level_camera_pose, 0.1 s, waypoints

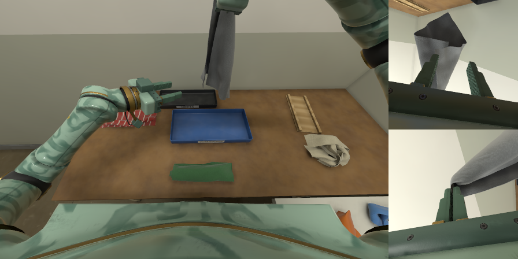R 68 76 404, 1 46 89, -12 88 -46, 3. L -71 294 338, 75 29 59, -61 -4 79, 50. Base. Head 0 58. Camera 545, 0 85 53, 100 0 0
R517519351501546589488588454003 L482574334575529559439496579050 B500500500 E500500

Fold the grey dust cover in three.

R517519353506546589486588456003 L487572335569525567431497572047 B500499500
